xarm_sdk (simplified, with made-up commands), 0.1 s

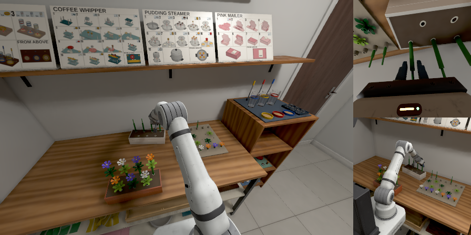R 824 103 152, 60 -13 -79, 22 98 0, 26. Base. Camera 10 131 765, 81 -18 -56, -21 -98 0
arm.set_servo_cartesian([824.4, 103.1, 151.6, 179.8, 38.2, 167.1])
arm.set_gripper_position(198)
base.move(0.0, 0.0, 0.0)

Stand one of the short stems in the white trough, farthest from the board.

arm.set_servo_cartesian([824.7, 103.2, 151.8, 179.8, 38.3, 167.1])
base.move(0.1, 0.0, 0.0)
